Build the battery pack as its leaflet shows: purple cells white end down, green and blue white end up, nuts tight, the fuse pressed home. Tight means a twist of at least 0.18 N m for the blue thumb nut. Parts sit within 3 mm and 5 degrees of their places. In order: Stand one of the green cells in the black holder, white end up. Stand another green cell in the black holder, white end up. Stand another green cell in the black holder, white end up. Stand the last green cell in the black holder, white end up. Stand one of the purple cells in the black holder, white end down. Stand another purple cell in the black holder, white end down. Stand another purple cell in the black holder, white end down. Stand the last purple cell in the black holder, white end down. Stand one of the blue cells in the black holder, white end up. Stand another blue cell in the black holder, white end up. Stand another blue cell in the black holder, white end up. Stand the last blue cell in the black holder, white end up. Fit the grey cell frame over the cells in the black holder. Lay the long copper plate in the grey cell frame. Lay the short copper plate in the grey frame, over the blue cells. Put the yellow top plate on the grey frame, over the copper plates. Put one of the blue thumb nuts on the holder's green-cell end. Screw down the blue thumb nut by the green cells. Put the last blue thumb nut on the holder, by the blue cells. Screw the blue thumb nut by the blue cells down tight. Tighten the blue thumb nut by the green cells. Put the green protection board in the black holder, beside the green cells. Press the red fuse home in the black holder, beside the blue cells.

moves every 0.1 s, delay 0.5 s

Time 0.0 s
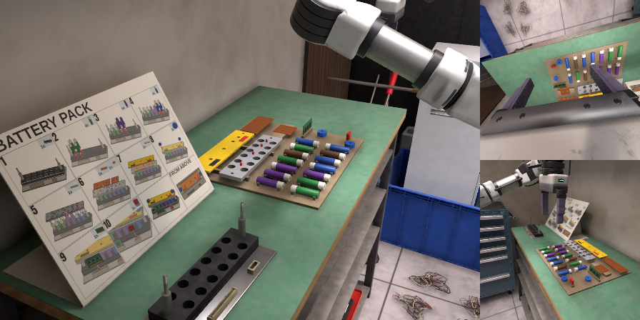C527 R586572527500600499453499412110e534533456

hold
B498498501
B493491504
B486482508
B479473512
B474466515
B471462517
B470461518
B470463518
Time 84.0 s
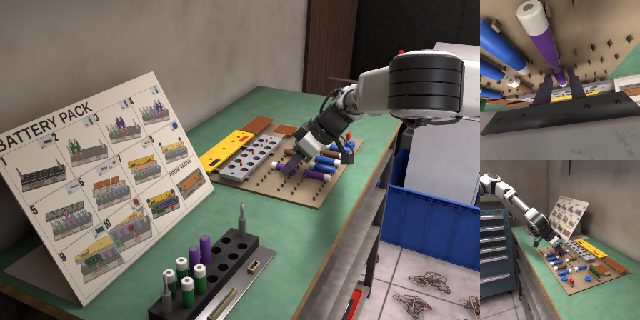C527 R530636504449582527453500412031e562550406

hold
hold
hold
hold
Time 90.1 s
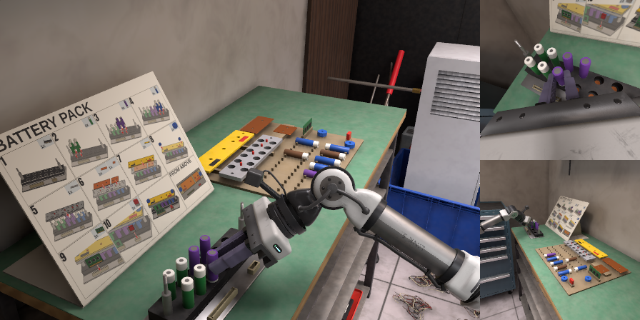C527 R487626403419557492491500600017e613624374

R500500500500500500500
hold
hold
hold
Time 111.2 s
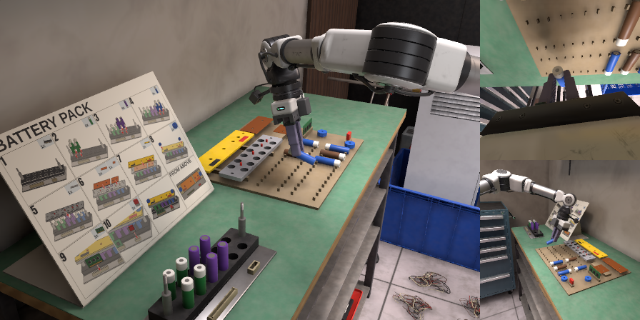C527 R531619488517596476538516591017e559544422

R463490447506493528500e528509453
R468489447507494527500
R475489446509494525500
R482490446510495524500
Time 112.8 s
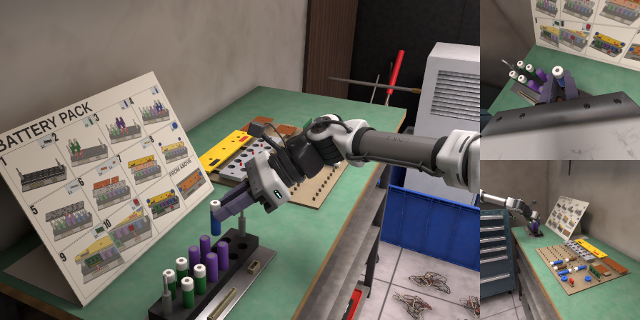C527 R489616422418557492490500599017e597561362

hold
hold
hold
R501500500
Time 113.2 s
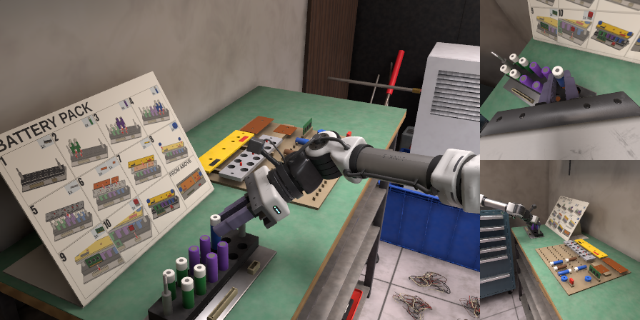C527 R489622422419557492490500599017e596566362

R501502500
R501503500
R500505500
R500505500
R500505500
R500505500
R500506500
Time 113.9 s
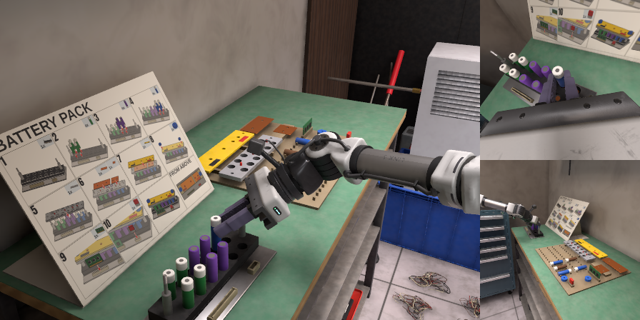C527 R489622422419558492490500599017e596566362

R500507500
R500506500
R500505500
R500504500
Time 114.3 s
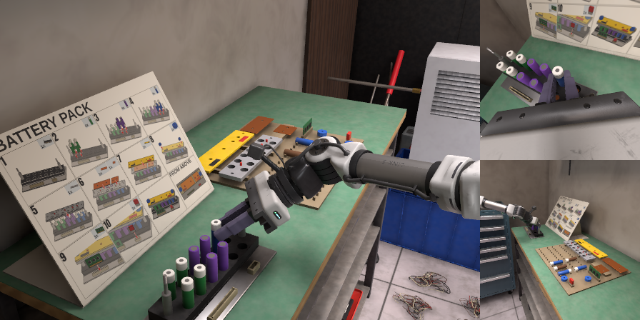C527 R489624422419558492490500599017e596568362

Re498497501
hold
hold
hold
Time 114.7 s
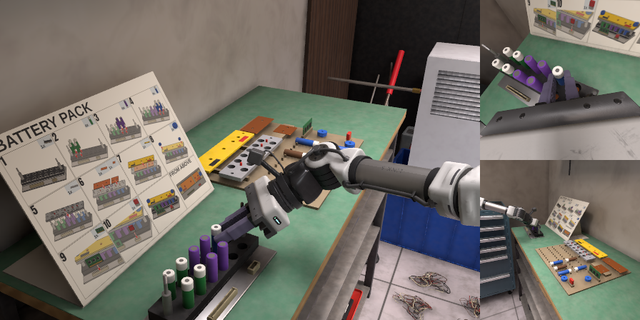C527 R489627422419558492490500599017e596570362

R500500500500500500500
hold
hold
hold
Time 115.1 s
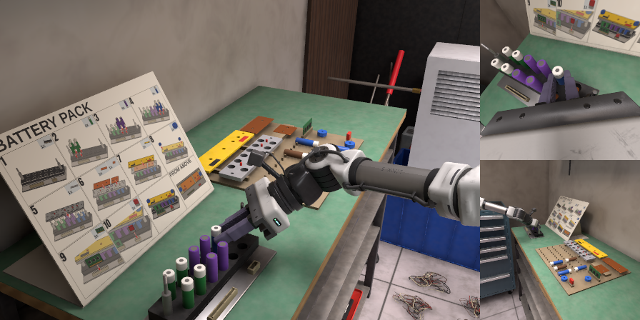C527 R489627422418557492490500599017e596570362

R500500500500500500510
R500500500500500500507
hold
hold
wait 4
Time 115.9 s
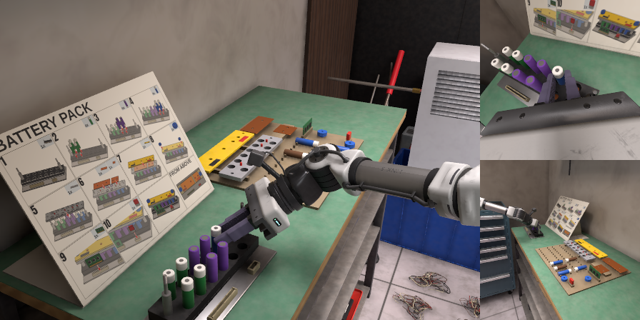C527 R489627422418557491490500599026e596570362

hold
R501498501500500499500
R503490501
R505479501
R507469500e507476497
R508462501500501500500e508471498
R510463505498503499500e508469499
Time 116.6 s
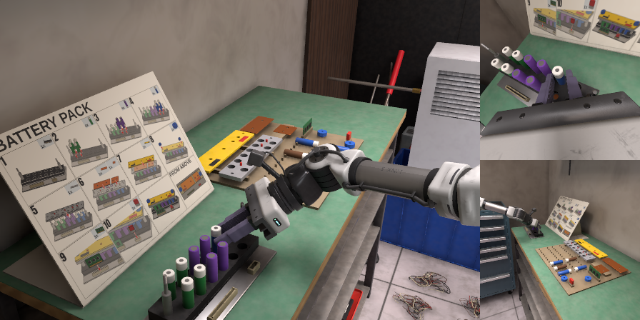C527 R489627422418557491490500599024e596570362

R511469510495505498500e505469502
R513481519489511497500e500467507
R516492528483517495500
R519501538476524493500e489471515
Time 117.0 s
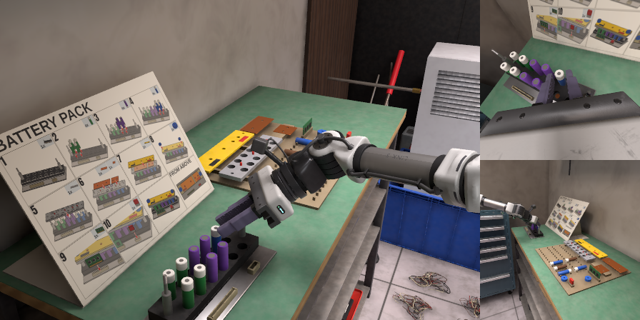C527 R491620422419558492490500599024e597564362

R522507544472529493507e485483515
R524510546469532493500e483494513
R526510545468533494500e482500513
R527509545469535495500e482503513
